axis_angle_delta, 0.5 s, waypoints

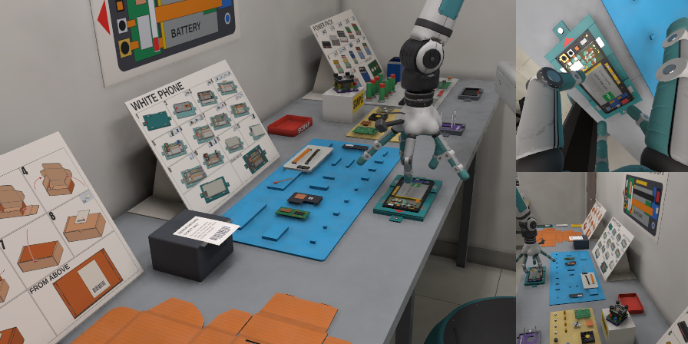R 381 167 70, 1 1 -100, -32 -95 -1, 89, tips 0 -53 147, 113 -36 129, 31 42 146, -31 43 146, -111 -36 131. Base. Camera 519 1361 576, 16 -90 -39, -99 -15 -6

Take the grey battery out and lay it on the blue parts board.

position: 0.1 0.1 -4.4; rotation: -0.19 0.23 0.95 0.5; gripper: 9.0; index: 0.0 0.0 0.0; middle: 0.0 0.0 0.0; ring: -0.1 0.0 0.0; little: -0.2 0.0 -0.2
base: 0.0 0.0 0.0
